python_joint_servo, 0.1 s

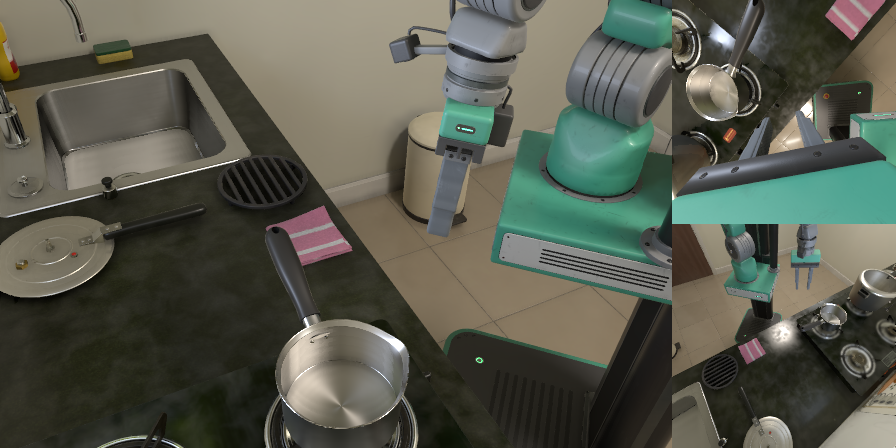R joints -65 -13 14 107 1 63 57, 240 367 296, 8 13 -99, 12 -99 -13, 42. Torso joints 535. Camera 162 921 736, 27 -72 -64, -94 -35 0
arm.servo_j([-1.126, -0.226, 0.239, 1.866, 0.023, 1.108, 0.992])
arm.gripper.move(0.042)
torso.move(0.535)

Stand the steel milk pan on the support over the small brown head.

finish()
